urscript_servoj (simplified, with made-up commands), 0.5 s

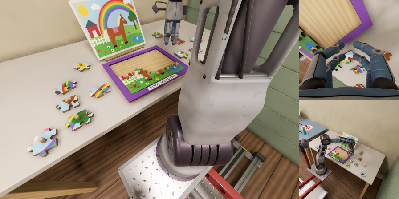R joints 35 11 105 0 65 1, 700 -270 78, 0 1 -100, 81 -58 -1, 20, tips 18 -18 147, 18 18 146, -18 18 146, -18 -18 147. Torso joints 124. Base. Camera 302 146 328, 49 -36 -79, -59 -81 0
servoj([0.6089, 0.1865, 1.8245, 0.0047, 1.1392, 0.0140])
rq_move(214)
set_thumb([0.018, -0.018, 0.147])
set_index([0.018, 0.018, 0.146])
set_middle([-0.018, 0.018, 0.146])
set_ring([-0.018, -0.018, 0.147])
set_torso([0.124])
set_base([0.000, 0.000, 0.0000])

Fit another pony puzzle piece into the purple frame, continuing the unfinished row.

servoj([0.7279, 0.4517, 1.4359, -0.0025, 1.2506, -0.6777])
set_thumb([0.018, -0.019, 0.146])
set_index([0.018, 0.019, 0.146])
set_ring([-0.018, -0.017, 0.146])
